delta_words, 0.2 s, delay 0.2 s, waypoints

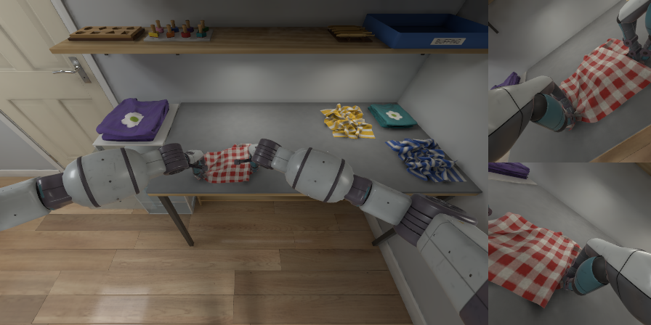R 48 672 561, 0 100 4, -4 -4 100, 0, tips 22 49 154, 30 59 154, 11 62 155. L -197 672 521, 1 100 -1, -6 -1 -100, 0, tips 24 -56 152, 30 -75 153, 5 -65 155. Base. Head 0 49. Camera 1494, 0 75 66, 100 0 0

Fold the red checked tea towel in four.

R right 5 up 25 near 5 tipaway 0t505540480i498477488m496486492 L left 5 up 25 tipaway 1t502469483i499518493m502513493 B500500500 E499500
